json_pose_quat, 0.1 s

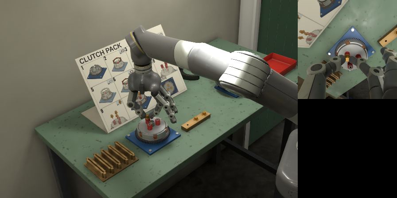R 634 88 98, 0 0 -100, -94 -35 0, 7, tips 0 -17 176, 30 95 177, 0 14 177, -30 95 176. Base. Camera 56 1055 897, 42 -72 -55, -88 -46 -7
{"arm": {"position": [0.634, 0.088, 0.098], "rotation": [0.001, -0.822, 0.569, 0.003], "gripper": 0.007, "thumb": [0.000, -0.017, 0.176], "index": [0.030, 0.095, 0.177], "middle": [0.000, 0.014, 0.177], "ring": [-0.030, 0.095, 0.176]}, "base": [0.000, 0.000, 0.000]}

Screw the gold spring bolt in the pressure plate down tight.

{"arm": {"position": [0.633, 0.087, 0.098], "rotation": [0.001, -0.841, 0.540, 0.003], "gripper": 0.010, "thumb": [0.000, -0.019, 0.176], "middle": [0.000, 0.016, 0.177]}}
